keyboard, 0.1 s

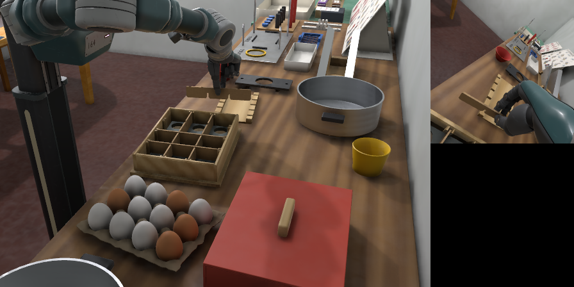R 10 461 1086, 1 100 4, 21 -4 98, 0, tips 15 38 124, 24 51 125, 7 53 125, -10 41 57, -21 41 52. Base. Camera 566, 0 50 86, 100 0 0

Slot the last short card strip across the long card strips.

> a12 s20
